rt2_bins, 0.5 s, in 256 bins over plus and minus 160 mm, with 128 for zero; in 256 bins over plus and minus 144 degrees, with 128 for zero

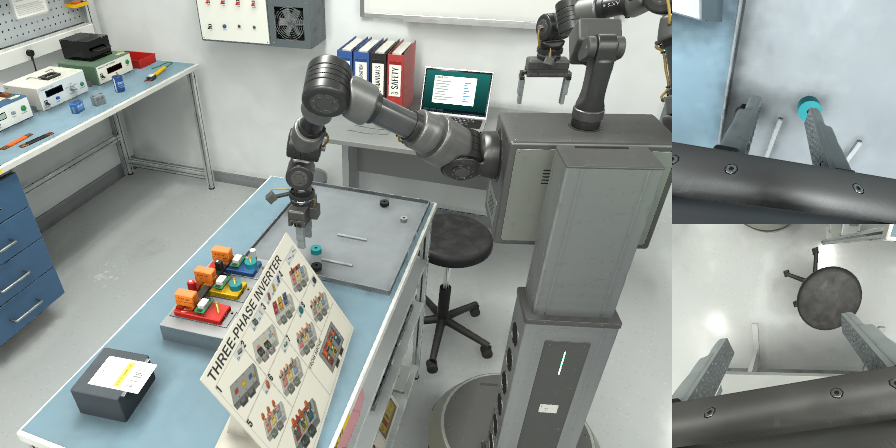R 457 -3 347, 0 0 -100, 0 100 0, 110. L 80 662 76, -1 1 -100, 99 -17 -1, 46. Base. Camera -1118 423 928, 83 10 -55, 11 -99 -3

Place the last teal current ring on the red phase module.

0 128 128 128 128 128 128 0 150 113 116 128 128 128 149 128 128 128
